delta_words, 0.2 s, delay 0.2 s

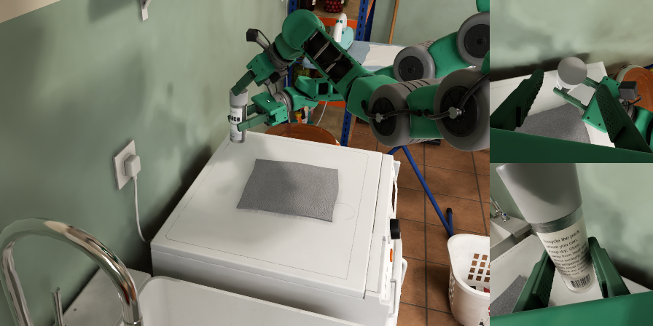R -18 613 1186, -86 21 -46, -47 0 89, 45. L 16 496 1171, -49 74 46, 68 0 73, 76. Camera 747, 1 53 85, 100 -2 0

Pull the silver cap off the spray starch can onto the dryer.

R right 0 tipaway 0 close 9 L left 22 down 32 away 20 tipaway 0
